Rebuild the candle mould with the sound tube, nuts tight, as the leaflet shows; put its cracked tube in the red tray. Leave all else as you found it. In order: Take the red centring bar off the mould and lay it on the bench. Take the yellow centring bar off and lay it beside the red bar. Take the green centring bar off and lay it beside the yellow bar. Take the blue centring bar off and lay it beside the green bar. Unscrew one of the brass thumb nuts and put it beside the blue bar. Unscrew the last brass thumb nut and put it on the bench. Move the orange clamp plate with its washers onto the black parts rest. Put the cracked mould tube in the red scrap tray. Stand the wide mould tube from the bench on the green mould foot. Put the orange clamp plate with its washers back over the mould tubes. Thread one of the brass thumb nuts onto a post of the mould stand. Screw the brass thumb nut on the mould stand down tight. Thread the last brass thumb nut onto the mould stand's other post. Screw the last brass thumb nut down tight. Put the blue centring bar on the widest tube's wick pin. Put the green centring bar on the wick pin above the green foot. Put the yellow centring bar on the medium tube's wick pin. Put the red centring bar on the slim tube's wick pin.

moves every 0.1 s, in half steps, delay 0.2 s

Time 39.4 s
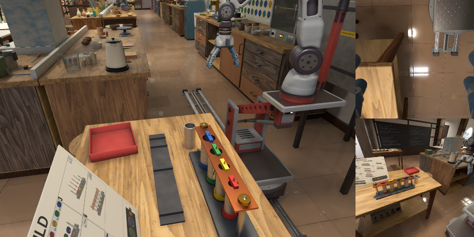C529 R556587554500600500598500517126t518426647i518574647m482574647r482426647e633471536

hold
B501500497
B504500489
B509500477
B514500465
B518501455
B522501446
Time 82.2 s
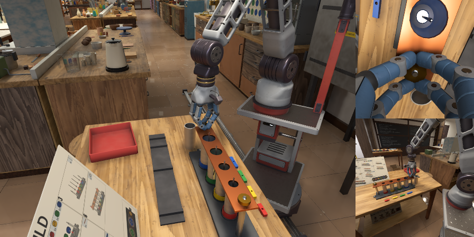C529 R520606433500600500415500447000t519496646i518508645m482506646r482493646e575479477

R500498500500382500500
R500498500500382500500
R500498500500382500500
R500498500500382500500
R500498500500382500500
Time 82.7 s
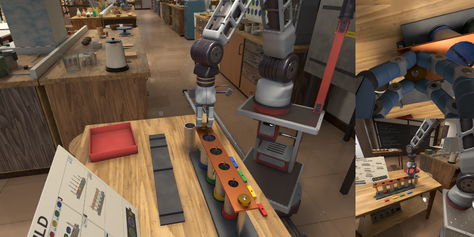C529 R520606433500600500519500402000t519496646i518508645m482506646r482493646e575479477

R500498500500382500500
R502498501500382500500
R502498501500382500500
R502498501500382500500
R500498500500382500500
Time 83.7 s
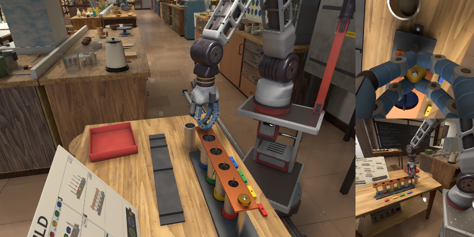C529 R520606433500600500590500544000t519497645i518508645m482505646r482493646e575479477

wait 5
R500498500500504500500t499505497i500490496m500488494r500513494
R500498500500510500500t499499499i500497498m500496497r500505496
R500498500500520500500t499492501i500504501m500506500r500496499
R500498500500536500500t499490501i500507501m500508500r500493500
R500496500500570500500t499490501i500508502m500509501r500492501
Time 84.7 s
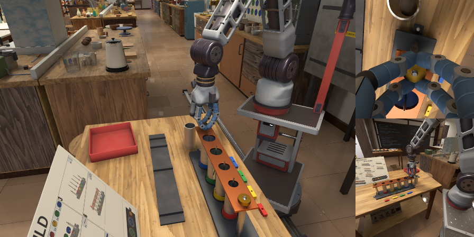C529 R520606433500600500591500541000t519496645i518508645m482506646r482493646e575479477

R500498500500600500500t499493501i500507502m500507501r500493501
R500500500500614500500t500498501m500502501r500495501
R500502500500618500500t500501500i500501500r500499500
R500500500501618498500i500498500m500499500r500501500
R502500501501618498500r500502500
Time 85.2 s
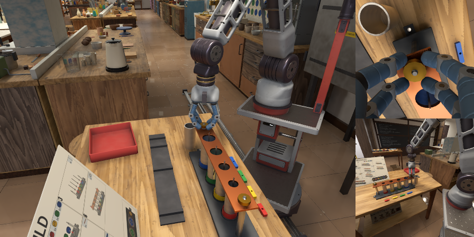C529 R520605433500600499596500473017t518484647i518516647m482516647r482484647e575479477

R500500500500618500500
R500500500500618500500
R500500500500618500500
R500500500500618500500
R500500500500618500500
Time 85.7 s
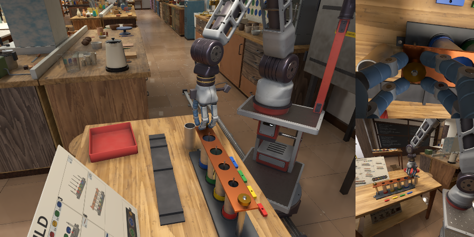C529 R520605433500600500509500400013t518485646i518514647m482515647r482485647e575479477

R500500500501618498500
R500500500501618498500
R500500500500618500500
R500500500500616500500
R500500500500616500500
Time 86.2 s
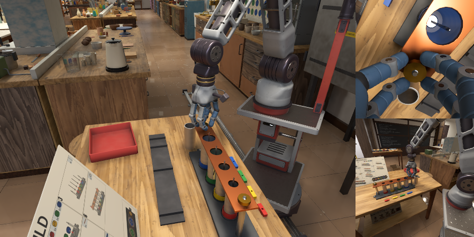C529 R520605433500600500422500438013t518485646i518514647m482515647r482485647e575479477

R500500500500618500500
R500500500500618500500
R500500500500618500500
R500500500502618501500
R500500500502618501500
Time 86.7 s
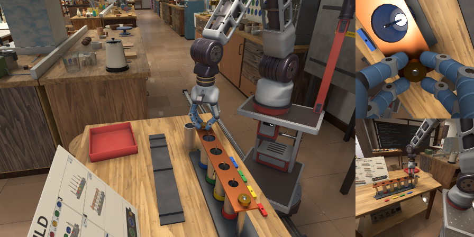C529 R520605433500600500409500541013t518485646i518514647m482515647r482485647e575479477

R500500500500618500500
R500500500500618500500
R500500500500618500500
R500500500500618500500
R500500500500610500500
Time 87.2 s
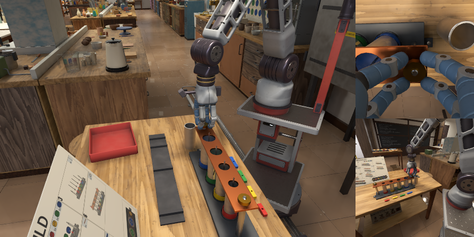C529 R520605433500600500494500600013t518485646i518514647m482515647r482485647e575479477

R500500500500568500500
R500500500500524500500
hold
hold
hold
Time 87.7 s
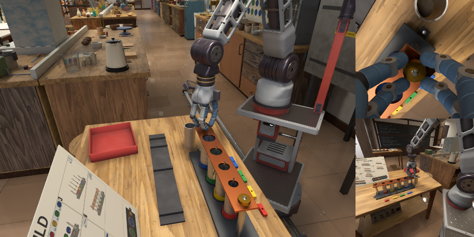C529 R520605433500600500563501577013t518485646i518514647m482515647r482485647e575479477

hold
hold
R500502500
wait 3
R500500500500498500500t500503500i500495500m500496500r500504500
R500500500500492500500t500505500i500494500m500494500r500505500
R500500500500478500500i500494499r500505500
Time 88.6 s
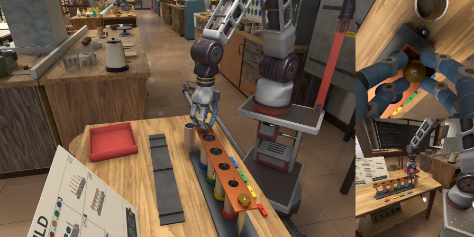C529 R520606433500600500563500578013t518485646i518514647m482515647r482486647e575479477

R500500500500462500500t500505500i500499499m500494500r500501500
R500500500500430500500t500505500m500499499
R500500500500400500500t500505500
R500500500500386500500t500501499i500496498m500496498r500505498
R500500500500384500500t500505497i500490496m500490496r500511496
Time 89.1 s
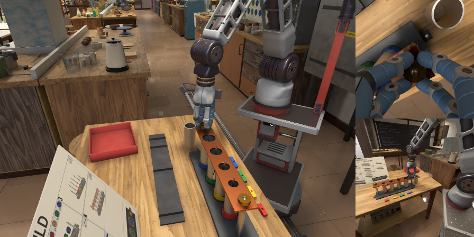C529 R520606433500600500527500596002t519492647i518511647m482508647r482489647e575479477

R500500500500382500500t500508496i500485494m500485494r500515494
R500498500500382500500t499509496i500485494m500484494r500515494
R500498500500382500500r500514494
R500498500500382500500
R500498500498382499500m500486493
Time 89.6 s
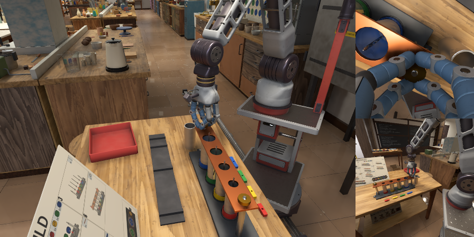C529 R520606433500600500427500569000t519494646i518508646m482505646r482493646e575479477

R500498500498382499500
R500498500500382500500
R501498498500382500500
R503498499500382500500
R502498501500382500500
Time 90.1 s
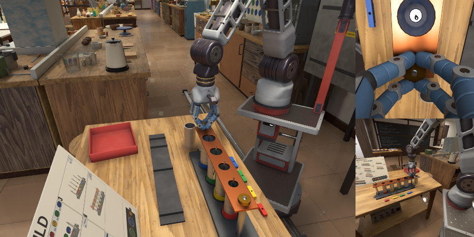C529 R520605433500600500406500467000t519494646i518507646m482505646r482492646e575479477

R500498500500382500500
R500498500500382500500
R502498501498382499500
R502498501500382500500
R502498501500382500500
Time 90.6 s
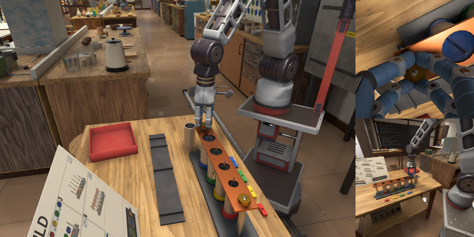C529 R520605433500600500486500401000t519494646i518507646m482505646r482492646e575479477

R500498500500382500500
R500500500500382500500
R500498500500382500500
R500498500500382500500
R499500502500382500500
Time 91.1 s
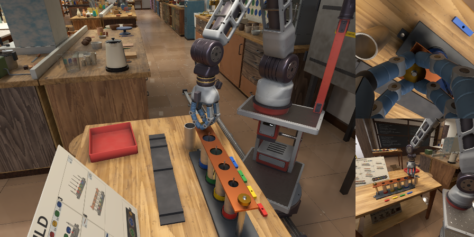C529 R520605433500600500582500442000t519494646i518507646m482505646r482492646e575479477

R500498500500382500500
R500498500500390500500
R500498500500430500500
R500498500500474500500
hold
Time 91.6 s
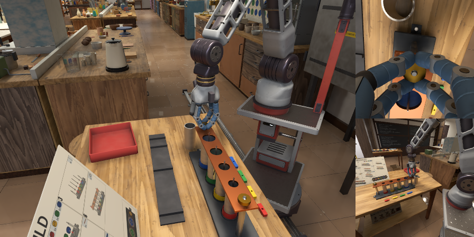C529 R520605433500600500592500540000t519494646i518507646m482505646r482492646e575479477

hold
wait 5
R500498500500504500500t499507496i500488494m500489494r500512494
R500498500500508500500t499500498i500496497m500497497r500505497
R500498500500520500500t499494500i500504500m500506500r500496500
R498498499500538500500t499492501i500507501m500509501r500493501
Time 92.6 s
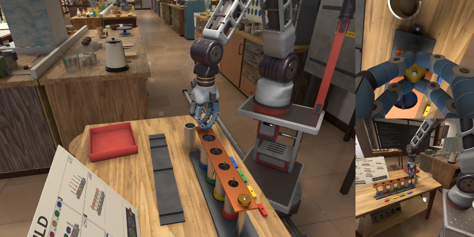C529 R520605433500600500590500543000t519494646i518507646m482505646r482492646e575479477

R498496499500570500500t499493502i500508502m500509501r500492501
R500498500500600500500t500494501i500507501m500507500
R502500501502614501500t500498500i500505501m500503500r500498500
R500502500502616501500t500501500i500501500m500500501
R500500500500618500500i500499500m500499500r500501500
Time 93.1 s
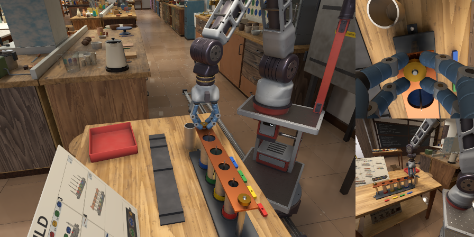C529 R520605433500600499600500494014t518485647i518515647m482515647r482485647e575479477

R500500500500618500500i500498500
R500500500500618500500
R500500500500618500500
R500500500500618500500
R500500500500618500500
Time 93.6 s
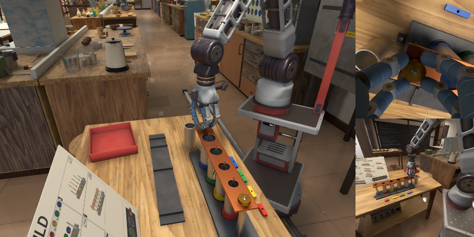C529 R520605433500600500541500409013t518486647i518515647m482515646r482485647e575479477

R500500500500618500500
R500500500500618500500
R500500500500618500500
R500500500500618500500
R500500500500618500500
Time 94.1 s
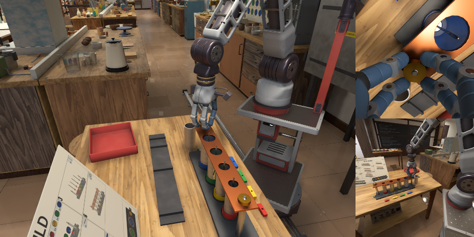C529 R520605433500600500437500422013t518486647i518515647m482515646r482485647e575479477

R500500500500618500500
R500500500500616500500
R500500500500616500500
R500500500500618500500
R500500500500618500500
